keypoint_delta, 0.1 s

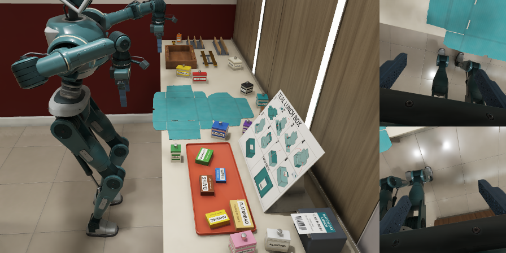R -232 572 1048, 0 100 0, 7 0 -100, 110. L -147 584 1629, 2 100 0, 7 0 -100, 110. Base. Camera 1678, 1 56 83, 100 -2 0

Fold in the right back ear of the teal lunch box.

R500500500500501499500501499 L510552472506500500506500500 B500500500
